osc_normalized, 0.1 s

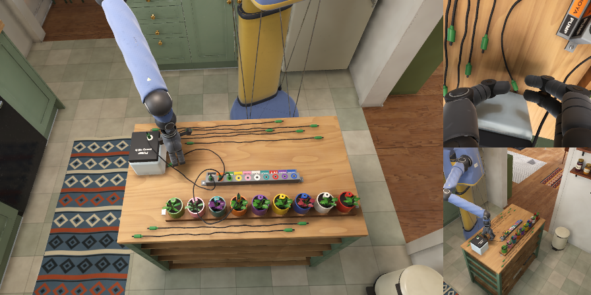R 578 -772 955, 1 -3 -100, 100 -6 1, 23, tips 0 -23 159, 15 22 160, -15 23 160. Base. Camera 1235 -769 2071, -48 15 -87, 37 93 -4

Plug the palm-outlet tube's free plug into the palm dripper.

[0.000, -0.002, -0.032, 0.016, 0.011, -0.036, 0.69, 0.000, 0.000, 0.000, 0.000, 0.000, 0.000, 0.000, 0.000, 0.000, 0.000, 0.000, 0.000]
